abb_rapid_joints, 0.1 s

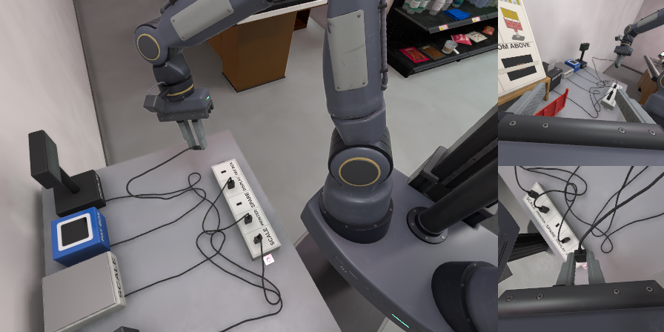R joints 62 8 1 99 2 73 -98, 239 -489 172, 4 36 -93, 59 -76 -27, 17. L joints 9 22 -7 112 66 77 55, 431 100 283, 13 -98 -16, -97 -15 17, 110. Torso joints 525. Base. Camera 451 -147 649, -44 -37 -82, -70 71 5
T_ROB_R: MoveAbsJ [61.6,8.1,1.0,98.8,2.4,72.8,-97.8], vmax, fine, tool0;
T_ROB_R: g_MoveTo 16.9;
T_ROB_L: MoveAbsJ [8.7,22.0,-7.1,111.6,66.1,76.9,54.6], vmax, fine, tool0;
T_ROB_L: g_MoveTo 110.0;
Set_torso [524.5];
Set_base [0.0,0.0,0.0];

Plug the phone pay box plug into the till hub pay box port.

T_ROB_R: MoveAbsJ [68.1,9.3,-1.5,99.2,8.6,75.1,-115.5], vmax, fine, tool0;
T_ROB_R: g_MoveTo 0.0;
Set_base [0.0,0.1,0.0];
